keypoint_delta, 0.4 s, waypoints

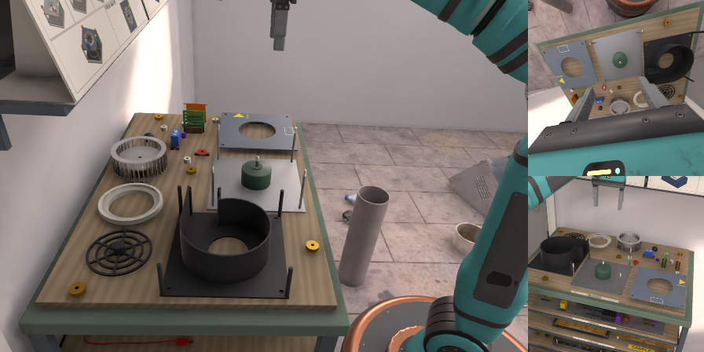R 40 201 786, 0 100 0, 6 0 -100, 78. Camera 560, 4 56 83, 100 -7 0

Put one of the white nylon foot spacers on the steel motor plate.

R500500499501500457496500544
